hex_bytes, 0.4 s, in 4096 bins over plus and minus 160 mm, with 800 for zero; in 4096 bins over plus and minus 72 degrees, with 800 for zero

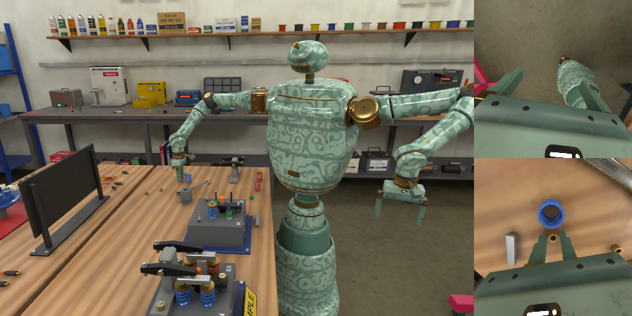R -317 641 1431, 0 100 -1, -14 -1 -99, 26. L 527 524 831, 0 100 0, -92 -1 38, 110. Base. Camera 661, 0 35 94, 100 1 0

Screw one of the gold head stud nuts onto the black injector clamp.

8007FD81A800800800FF2800800800800800800000800800800
